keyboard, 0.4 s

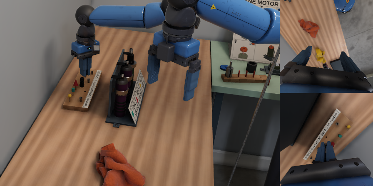R -143 778 1489, 0 100 0, -76 1 -64, 8. L 111 487 894, 0 100 0, 75 0 -66, 94. Base. Camera 881, 4 50 87, 100 -8 0

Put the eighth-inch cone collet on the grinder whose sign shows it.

R> d1 r14 s2 x8
